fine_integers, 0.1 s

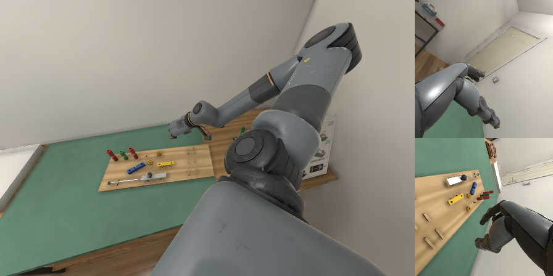R 459 -379 998, 41 -37 -83, 65 76 -2, 20, tips 17 21 123, 26 71 125, 6 44 75, -13 40 66. L 486 277 1347, 75 -67 -2, -66 -74 11, 96, tips 17 13 122, 29 -106 123, 6 -107 125, -18 -107 121. Base. Head -57 48. Camera 94 -66 1477, 37 -56 -74, -83 -55 0
45863,-37898,99815,8818,24301,-2956,1956,1677,2138,12325,2575,7133,12453,560,4357,7473,-1313,4049,6642,48555,27716,134723,18171,-5831,17109,9600,1691,1266,12195,2906,-10598,12349,560,-10691,12459,-1799,-10700,12100,0,0,0,-9879,8318

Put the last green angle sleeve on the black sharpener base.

49057,-35240,100055,10350,23244,-2105,1970,1686,2163,12325,2578,7085,12451,560,4356,7426,-1335,4061,6592,48571,27725,134721,18166,-5831,17111,9600,1691,1263,12197,2906,-10597,12349,560,-10690,12459,-1799,-10699,12100,-2,0,2,-9859,8314
